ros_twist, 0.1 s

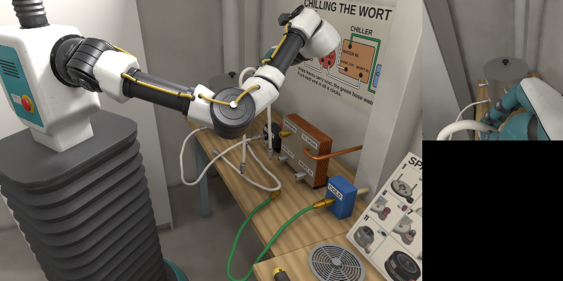R 428 -393 423, -29 62 -73, 84 53 10, 1, tips 13 36 125, 23 50 126, 6 54 126, -10 43 56, -22 42 51. Base. Camera -386 -807 726, 69 52 -51, 58 -82 -5

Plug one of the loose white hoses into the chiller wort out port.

twist: {linear: {x: 0.000, y: 0.000, z: 0.000}, angular: {x: 0.00, y: 0.00, z: 0.00}}
gripper: {position: 0.000}
thumb: {thumb_x: 0.000, thumb_y: 0.000, thumb_z: 0.000}
index: {index_x: 0.000, index_y: 0.000, index_z: 0.000}
middle: {middle_x: 0.000, middle_y: 0.000, middle_z: 0.000}
ring: {ring_x: 0.000, ring_y: 0.000, ring_z: 0.000}
little: {little_x: 0.000, little_y: 0.000, little_z: 0.000}
cmd_vel: {linear: {x: 0.000, y: 0.000}, angular: {z: 0.00}}
